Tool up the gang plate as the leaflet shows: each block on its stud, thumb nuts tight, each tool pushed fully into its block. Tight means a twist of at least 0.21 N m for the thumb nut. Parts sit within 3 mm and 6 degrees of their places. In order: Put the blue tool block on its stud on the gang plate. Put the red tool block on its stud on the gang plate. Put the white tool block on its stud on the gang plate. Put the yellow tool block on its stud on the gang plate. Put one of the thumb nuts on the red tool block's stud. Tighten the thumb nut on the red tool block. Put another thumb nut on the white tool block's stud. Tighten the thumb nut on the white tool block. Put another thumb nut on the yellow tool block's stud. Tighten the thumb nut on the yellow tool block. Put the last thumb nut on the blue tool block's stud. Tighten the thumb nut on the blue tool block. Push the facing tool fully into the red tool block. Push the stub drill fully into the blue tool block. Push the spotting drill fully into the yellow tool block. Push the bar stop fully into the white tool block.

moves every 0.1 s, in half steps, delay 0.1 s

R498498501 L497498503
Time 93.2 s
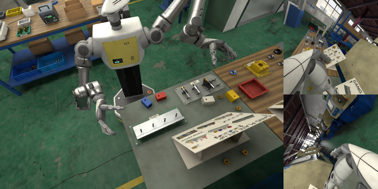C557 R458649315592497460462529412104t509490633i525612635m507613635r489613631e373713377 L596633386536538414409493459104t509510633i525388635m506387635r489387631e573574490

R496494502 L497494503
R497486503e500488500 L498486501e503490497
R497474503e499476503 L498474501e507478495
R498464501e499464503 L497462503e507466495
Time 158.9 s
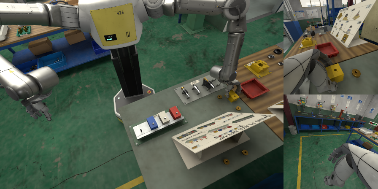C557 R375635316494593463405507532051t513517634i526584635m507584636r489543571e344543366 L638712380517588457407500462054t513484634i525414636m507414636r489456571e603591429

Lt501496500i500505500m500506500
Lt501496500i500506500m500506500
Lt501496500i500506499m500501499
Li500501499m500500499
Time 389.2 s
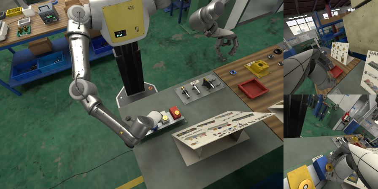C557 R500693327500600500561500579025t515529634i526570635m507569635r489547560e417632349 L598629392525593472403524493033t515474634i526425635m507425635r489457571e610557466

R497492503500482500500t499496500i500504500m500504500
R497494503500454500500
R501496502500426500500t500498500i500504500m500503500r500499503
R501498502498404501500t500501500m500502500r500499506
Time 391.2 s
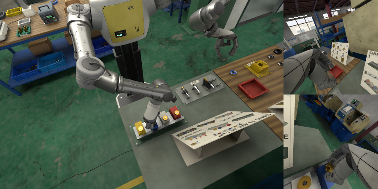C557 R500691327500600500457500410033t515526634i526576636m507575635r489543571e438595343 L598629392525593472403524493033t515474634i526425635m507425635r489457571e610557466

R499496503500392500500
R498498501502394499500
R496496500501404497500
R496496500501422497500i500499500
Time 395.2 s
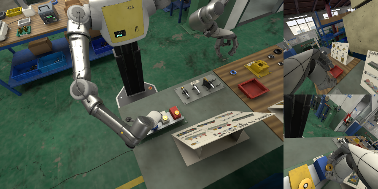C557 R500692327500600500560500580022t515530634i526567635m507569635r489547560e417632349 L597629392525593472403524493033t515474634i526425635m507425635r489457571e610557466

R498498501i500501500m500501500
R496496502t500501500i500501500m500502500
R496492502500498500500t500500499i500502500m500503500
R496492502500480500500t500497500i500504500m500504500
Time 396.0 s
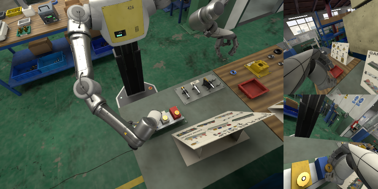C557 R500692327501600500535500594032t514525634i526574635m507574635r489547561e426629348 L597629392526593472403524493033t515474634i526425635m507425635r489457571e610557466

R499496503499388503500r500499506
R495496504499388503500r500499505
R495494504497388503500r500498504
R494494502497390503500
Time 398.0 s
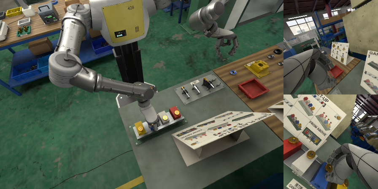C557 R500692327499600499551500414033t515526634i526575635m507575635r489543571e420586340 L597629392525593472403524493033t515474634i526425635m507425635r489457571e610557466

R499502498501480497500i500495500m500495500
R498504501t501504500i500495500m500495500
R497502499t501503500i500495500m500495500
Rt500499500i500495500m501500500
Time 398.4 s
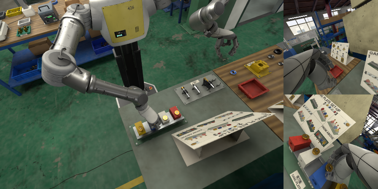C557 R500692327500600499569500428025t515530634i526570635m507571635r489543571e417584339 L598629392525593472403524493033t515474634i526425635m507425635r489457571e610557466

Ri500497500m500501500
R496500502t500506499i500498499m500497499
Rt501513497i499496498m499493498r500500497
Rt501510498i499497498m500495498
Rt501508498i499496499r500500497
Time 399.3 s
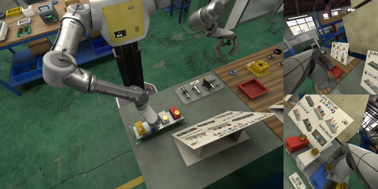C557 R500692327500600500560500420022t515531634i526568635m507570635r489543566e418586339 L597629392525593472403524493033t515474634i526425635m507425635r489457571e610557466

R498500501500602500500t501515496m500492497r500501497
R498500501500610500500t501517495i499492497m500492497r500501497
R498500501498612501500t501517495r500501498
R499498503498610501500t501517495
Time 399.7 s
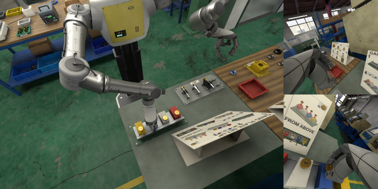C557 R500692327501600500485501401021t515531634i526567635m507569635r489545562e433596342 L598629392525593472403524493033t515474634i526425635m507425635r489457571e610557466

R499498503500610500500t501517495i498493498r500502499
R499500503500612500500t501517495
R499498503500612500500t501517495
R497498503500610500500t501517495
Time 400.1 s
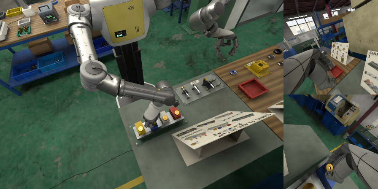C557 R500692327501600500424500435021t515531634i526567635m507569635r489546560e442604346 L597629392525593472403524493033t515474634i526425635m507425635r489457571e610557466

R497500503500610500500t501517496
R497500503500610500500t501516496e550532533
R499500503500608500500t501516496m500491497
R499500503499610498500t501516495
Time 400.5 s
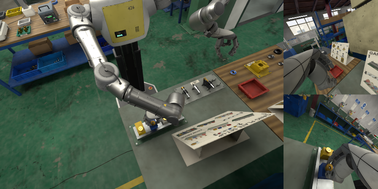C557 R500692327500600500401500512021t515531634i526567635m507569635r489547560e452613352 L598629392525593472403524493033t515474634i526425635m507425635r489457571e610557466

R497500503499610498500t501516495
R497500503499608498500t501515495
R499500503499608498500t501516495
R497500503498610496500t501516495
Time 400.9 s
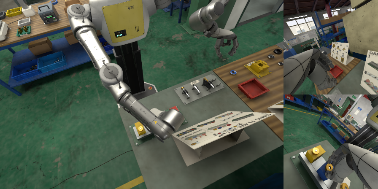C557 R500692327499600500440500580021t515532634i526568635m507570636r489547560e454618355 L597629392525593472403524493033t515474634i526425635m507425635r489457571e610557465

R497500503498610496500t501516495
R498500501500610496500t501516496
R498500501500604496500t501516496
R498498501498588496500t501516496
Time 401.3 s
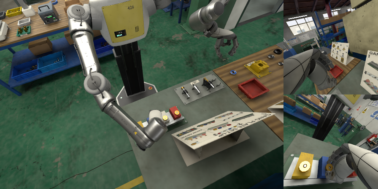C557 R500693327498600500517501599021t515531634i526567635m507569635r489547560e434626349 L597629392525593472403524493033t515474634i526425635m507425635r489457571e610557466

R498498501498566496500t501511497i499495499m499494498
R500498500500536496500t500503500i500499500m500499500
Rt500500499i500501500m500501500
Rt500500499
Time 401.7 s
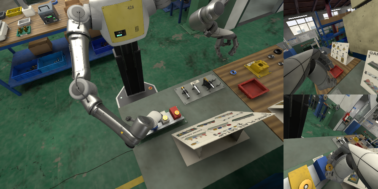C557 R500692327499600500561500579022t515530634i526568635m507569636r489547560e417631348 L597629392525593472403524493033t515474634i526425635m507425635r489457571e610557466

Rt500500499i500501500m500501500
R498494501t500499500i500501500m500501500
R496490502497492499500t499497500i500504500m500504500
R497492503497468499500t499496500i499504499
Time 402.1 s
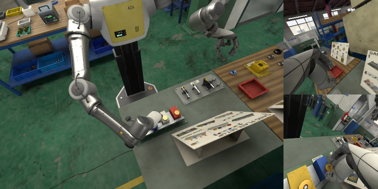C557 R500692327500600500562500579026t515529634i526570636m507571636r489547560e417631348 L598630392525593472403524493033t515474634i526425635m507425635r489457571e610557466

R497496503500438500500t500498500
R499500503501412502500i500503500m500502500r500498504
R501498502499396503500m500501500r500497507
R499496503499390503500r500497507
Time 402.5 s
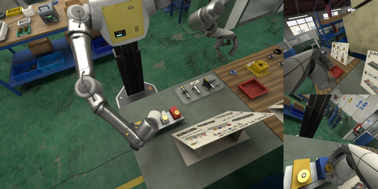C557 R500692327501600500516500599033t515526634i525575635m507575636r489545563e436625349 L597629392526593472403524493033t515474634i526425635m507425635r489457571e610557466

R497494503499390503500r500499506
R495494504499390503500r500500504
R495496504497388503500
R494496502497388503500
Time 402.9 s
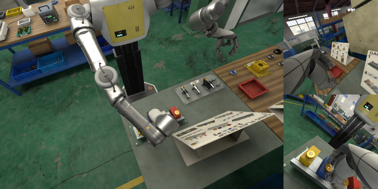C557 R500692327501600500448500586033t515526634i526575635m507575636r489543570e451619353 L598630392525593472403524493033t515474634i526425635m507425635r489457571e610557466

R496496502499388503500r500500501
R496496502499388503500
R497498503498388501500
R496498502498390501500e476464478
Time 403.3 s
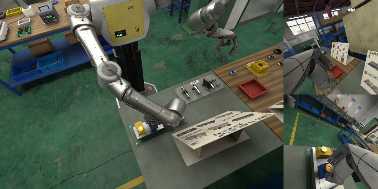C557 R500692327500600500402501520033t515526634i526575635m507575636r489544571e453612352 L598629392525593472403524493033t515474634i526425635m507425635r489457571e610557465

R496496502501390502500
R496496502501392502500
R496496502500392500500
R497498503500392500500
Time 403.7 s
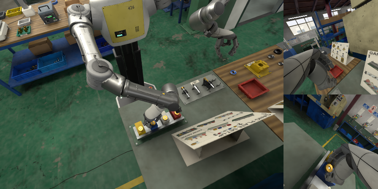C557 R500692327500600500425500434033t515526634i526575635m507575636r489544571e443599345 L598629392525593472403524493033t515474634i526425635m507425635r489457571e610557466

R497498503500392500500
R496498502500392500500
R498496501500390500500
R498496501501392497500
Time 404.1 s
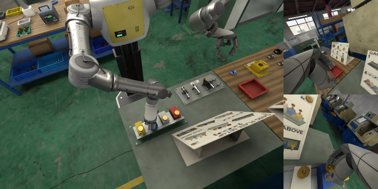C557 R500692327499600500486499401033t515526634i526575635m507575636r489544571e434591342 L598629392525593472403524493033t515474634i526425635m507425635r489457571e610557466

R496496502501396497500
R496498502501412497500
R496498500501436497500t500501500i500498500m500497499
R497502499501468497500t501503501i500495500m500494500
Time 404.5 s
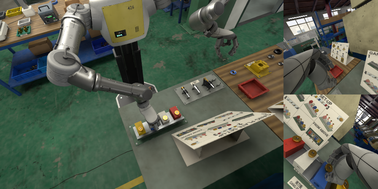C557 R500692327499600499557500418033t515526634i526575635m507575636r489544571e420584340 L597629392525593472403524493033t515474634i526425635m507425635r489457571e610557466

R499504498
Rt501504500i500495500m500495500
Rt501505500i500495500m500501500
Rt500502500i500495500
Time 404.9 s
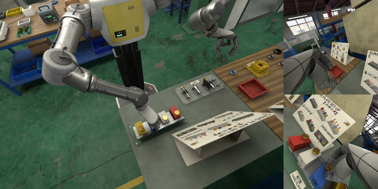C557 R500693327500600499569500427025t515529634i526570635m507570636r489544571e418583340 L598630392525593472403524493033t515474634i526425635m507425635r489457571e610557466

Rt500504499i499499499m500497499
Rt501509497i499496498m500493498r500500497
Rt501509497
R498498501500508500500t501509498i499495499r500500497
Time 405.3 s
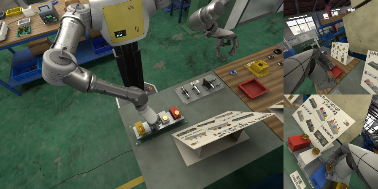C557 R500693327500600500568500427023t515530634i526569635m507570635r489544571e418583339 L597629392525593472403524493033t515474634i526425635m507425635r489457571e610557466

R498498501500532500500t501511497i499495499r500500497
R498498501500560500500t501512497m499495498r500500497
R498498501500586500500t501512497r500500497
R498498501500604500500t501514497i499494498m499494498r500501497
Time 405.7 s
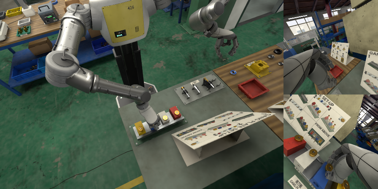C557 R500693327500600500543500410022t515531634i526569635m507569635r489544566e423588340 L597629392525593472403524493033t515474634i526425635m507425635r489457571e610557466

R498498501498610501500t501516496i499493498m500493498r500501497
R499498503498612501500t501517496i499492498r500501497
R499498503498612501500t501517495r500501497
R498500501500612500500t501516495m500493497
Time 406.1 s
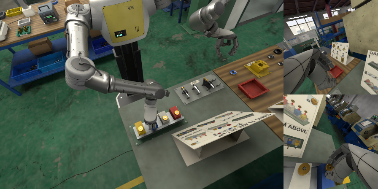C557 R500693327501600500475500403021t515531634i526568635m506568635r489545563e433595342 L598629392525593472403524493033t515474634i526425635m507425635r489457571e610557466

R498500501500610500500t501516495r500501499
R498498501500610500500t501516495r500501499
R498498501500612500500t501516495
R498498501500612500500t501516495
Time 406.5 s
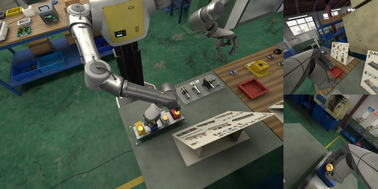C557 R500693327501600500412500452021t515531634i526568635m507569635r489546560e445606347 L597629392525593472403524493033t515474634i526425635m507425635r489457571e610557466

R499500503500610500500t501516495
R499500503499610498500t500515495i498492497
R496498502499612498500t500515496
R496498502499612498500t500514496
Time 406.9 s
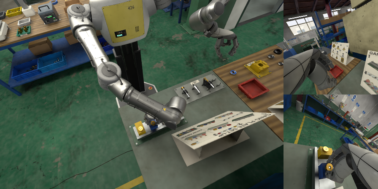C557 R500693327500600499405500531021t516532634i527569635m507569635r489546560e454615353 L598629392525593472403524493033t515474634i526425635m507425635r489457571e610557466

R497500503499610498500t500514496
R497500503499610498500t500515496
R497498503501608497500t500515496
R497500503500608496500t500515496
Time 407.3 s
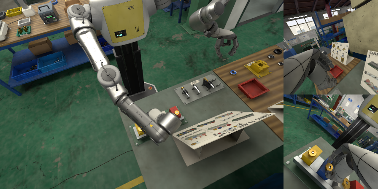C557 R500693327499600499458500591021t516532634i526569635m507569635r489546560e451620354 L597629392525593472403524493033t515474634i526425635m507425635r489457571e610557466

R496500502498610496500t500515496
R496498502501606497500t500515496
R498498501501590497500t500515496
R499498503500566496500t500510498i499494499m500496499
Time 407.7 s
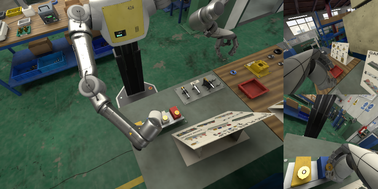C557 R500693327499600500543501590021t515531634i526569635m507568635r489546560e422631349 L597629392525593472403524493033t515474634i526425635m507425635r489457571e610557466

R499498503500534496500t500503500i500499500m500499500
Rt500500499i500501500m500501500
hold
Rt500500499i500501500m500501500
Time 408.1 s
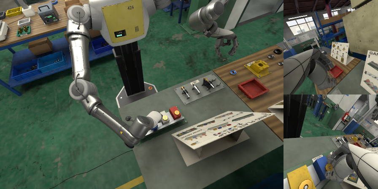C557 R500693327500600500562500579023t515530634i527570635m507569635r489546560e417632349 L597629392525593472403524493033t515474634i526425635m507425635r489457571e610557466

R496494502i500501500m500502500
R496490502500492500500t500497500i500504500m500504500
R496492502498468501500
R497498503498440501500m500503500r500499502
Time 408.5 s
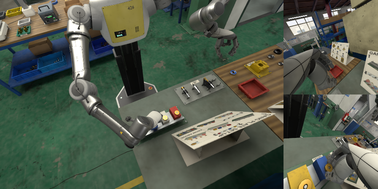C557 R500692327500600500560500580027t515529634i527572635m507571635r489546560e417632349 L598629392525593472403524493033t515474634i526425635m507425635r489457571e610557466

R499498503500414500500m500502500r500499505
R501498502501396502500i499501500r500498508
R501496502499388503500m500501500r500498507
R497494503497388503500r500499505
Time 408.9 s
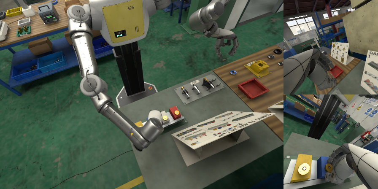C557 R500692327501600500506500600032t515526634i526574635m507574635r489545565e436625350 L598629392526593472403524493033t515474634i526425635m507425635r489457571e610557466

R495494504497388503500r500499503
R494494502499388503500r500500502
R494496502499390503500
R496496502499390503500r500500501
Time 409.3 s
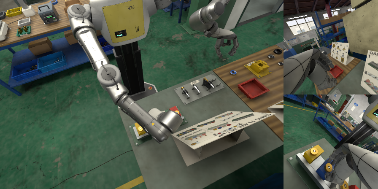C557 R500692327501600500432501573033t515526634i525575635m507575635r489543570e453618354 L598629392525593472403524493033t515474634i526425635m507425635r489457571e610557466

R496496502499388503500
R496496502498388501500e479468480
R496496502498390501500
R497498503498390501500
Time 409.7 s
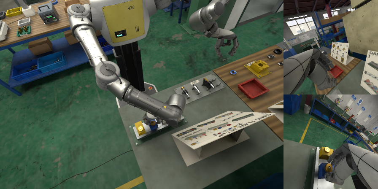C557 R500692327501600500401501489033t515526634i525575635m507575635r489543571e449609349 L598629392525593472403524493033t515474634i526425635m507425635r489457571e610557466

R497498503499390503500
R496498502501392502500
R496496502500392500500
R496496502500392500500
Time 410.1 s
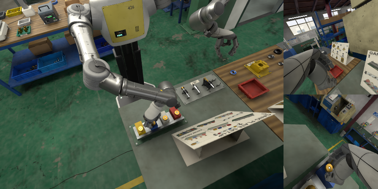C557 R500692327500600500432500427033t515526634i525575635m507575635r489543571e442600345 L598629392525593472403524493033t515474634i526425635m507425635r489457571e610557465

R497496503500392500500
R496498502500392500500
R496498502502390499500
R496498502502396499500
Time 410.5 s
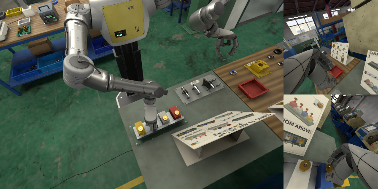C557 R500692327499600499506499400033t515526634i525575635m507575635r489543571e429590341 L597629392525593472403524493033t515474634i526425635m507425635r489457571e610557466

R498496501501414497500
R497496499501436497500t500501500i500498500m500498500
R497502499501466497500t500503501i500496500m500495500
R499504498i500496500
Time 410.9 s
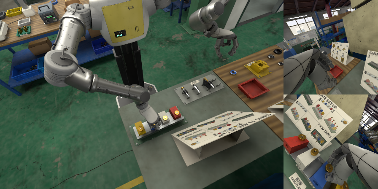C557 R500692327499600499566500425032t515526634i525575635m507575635r489543571e419583339 L597629392525593472403524493033t515474634i526425635m507425635r489457571e610557466

Rt501504500i500496500m500495500
R498500501t501505500i500496500m500495500
Rt500501500i500496500m500498500
Rt500501500i500499500
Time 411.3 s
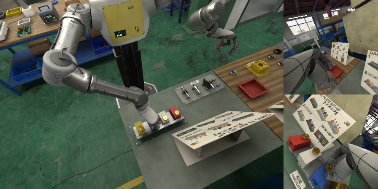C557 R500693327500600499569500427024t515529635i526569635m507569636r489543571e418584339 L598629392525593472403524493033t515474634i526425635m507425635r489457571e610557466

Rt501508498i499497499m500496498r500500499
Rt501515496i499494498m500493497r500500497
Rt501516496i499493498m500493497
R498498501500502500500t501515496m500492497r500500497
R498498501500520500500t501515496i499493498r500500497
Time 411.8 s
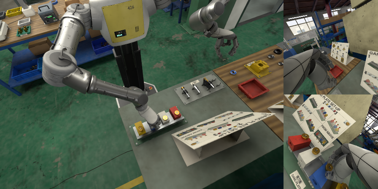C557 R500693327500600499569500427022t515531634i526569635m507569635r489543569e418584339 L597629392525593472403524493033t515474634i526425635m507425635r489457571e610557466

R498498501500546500500t501515496r500500497
R498498501499574498500t501517495i499493498r500500497
R498498501499596498500t501518495i499492498m499492497r500501497
R499498503500608500500t501518495r500501497e573544514
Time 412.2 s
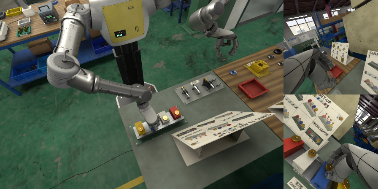C557 R500693327500600500543500410022t515531634i526568635m507568635r489543565e421588340 L597629392525593472403524493033t515474634i526425635m507425635r489457571e610557466

R499498503500612500500t501518495r500501497
R498500501498612501500t501518495r500501498
R498498501498612501500t501518495r500501498
R498498501501612502500t501518495r500501499
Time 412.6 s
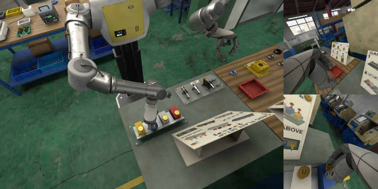C557 R500693327501600500456500410021t515531634i526568635m507568635r489545561e438600344 L598629392525593472403524493033t515474634i526425635m507425635r489457571e610557465

R498498501500610500500t501518495r500502499
R498500501500612500500t501518495
R498498501500612500500t501518495
R498498501500612500500t501517495
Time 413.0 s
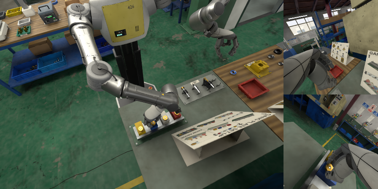C557 R500693327500600500404500471021t515531634i526568635m507568635r489547560e449610350 L597629392525593472403524493033t515474634i526425635m507425635r489457571e610557465

R498500501500610500500t501517495
R498500501499610498500t501517495i498491497
R496500502499612498500t501516495
R496498502499612498500t501516495m500491497
